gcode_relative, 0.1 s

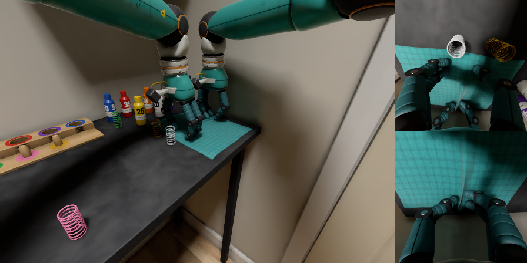R 669 -192 17, 5 -5 -100, 82 58 1, 10, tips 0 -14 145, 12 12 146, -12 14 146. L 594 -82 18, 4 -7 -100, 82 58 -1, 44, tips 0 31 145, 12 -30 147, -12 -30 147. Base. Head -14 29. Camera 191 -22 233, 85 -22 -48, -25 -97 0

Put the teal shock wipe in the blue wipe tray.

T1 G91 G1 X0.0 Y0.0 Z0.0 A0.0 B0.0 C0.0 S14.7
T2 G91 G1 X0.0 Y0.0 Z0.0 A0.0 B0.0 C0.0 S43.9
